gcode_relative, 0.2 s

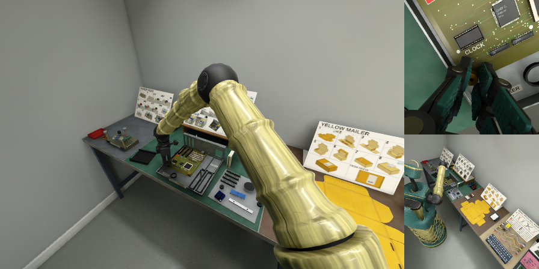R 834 84 44, 0 1 -100, -99 -11 -1, 12. Base. Head -10 35. Camera 137 -15 727, 81 -14 -57, -17 -98 0

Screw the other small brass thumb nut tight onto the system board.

G91 G1 X-0.9 Y0.1 Z0.0 A-0.2 B-0.3 C-0.3 S23.5
